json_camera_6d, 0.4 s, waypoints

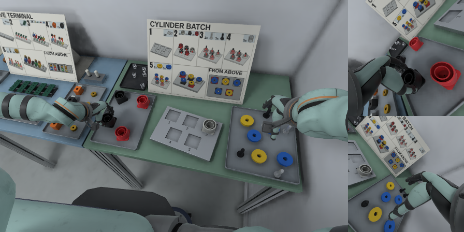R 265 12 516, 8 55 83, 11 -84 54, 81, tips 13 -10 103, 20 89 104, 5 90 105. L -261 9 736, 8 55 83, -30 81 -50, 41, tips 13 -11 105, 19 -65 105, 3 -65 105. Base. Camera 661, -8 -55 -83
{"right": {"position": [0.265, 0.012, 0.516], "rotation": [-0.991, -0.049, 0.123, 0.108, -0.835, 0.539], "gripper": 0.081, "thumb": [0.013, -0.010, 0.103], "index": [0.020, 0.089, 0.104], "middle": [0.005, 0.090, 0.105]}, "left": {"position": [-0.261, 0.009, 0.736], "rotation": [0.952, 0.205, -0.228, -0.295, 0.813, -0.503], "gripper": 0.041, "thumb": [0.013, -0.011, 0.105], "index": [0.019, -0.065, 0.105], "middle": [0.003, -0.065, 0.105]}, "base": [0.000, 0.000, 0.000]}

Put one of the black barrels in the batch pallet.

{"right": {"position": [0.265, 0.012, 0.516], "rotation": [-0.991, -0.049, 0.123, 0.108, -0.836, 0.538], "gripper": 0.081, "thumb": [0.013, -0.010, 0.103], "index": [0.020, 0.089, 0.104], "middle": [0.005, 0.090, 0.105]}, "left": {"position": [-0.196, -0.006, 0.713], "rotation": [0.942, 0.234, -0.240, -0.326, 0.806, -0.495], "gripper": 0.026, "thumb": [0.016, -0.052, 0.090], "index": [0.017, -0.038, 0.096], "middle": [0.004, -0.050, 0.100]}, "base": [0.000, 0.000, 0.000]}
